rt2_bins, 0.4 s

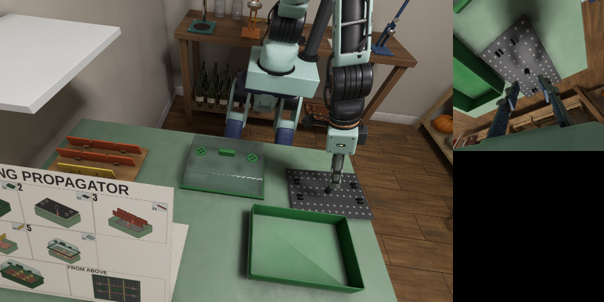R 459 194 100, 8 32 -95, -97 22 -1, 50. Base. Camera 858 -90 584, -65 -5 -76, -16 98 7

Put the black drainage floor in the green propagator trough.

0 131 133 99 128 129 128 163 128 128 128
